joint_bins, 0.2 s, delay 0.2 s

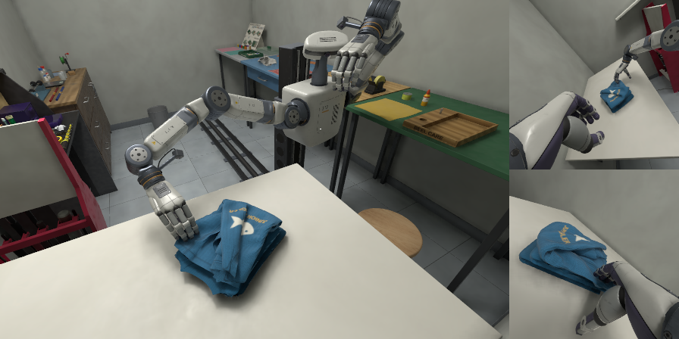R joints 20 117 -72 48 17 71 92, 276 -803 846, 27 7 -96, 96 5 27, 93, tips 15 -7 124, 21 101 125, 4 101 125, -13 102 122, -28 99 105. L joints 148 -14 -101 53 -19 55 165, 370 -306 1143, 5 -25 -97, -13 96 -25, 22, tips 15 -28 124, 21 -66 125, 4 -65 125, -13 -67 121, -28 -68 109. Torso joints 429. Base. Camera 777 -917 1362, -66 48 -58, 61 79 -5

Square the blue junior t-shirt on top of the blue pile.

127 128 130 130 128 126 128 248 128 128 128 128 128 128 128 128 128 128 128 128 128 128 128 128 128 128 128 128 128 128 61 128 128 128 128 128 128 128 128 128 128 128 128 128 128 128 128 128 128 128
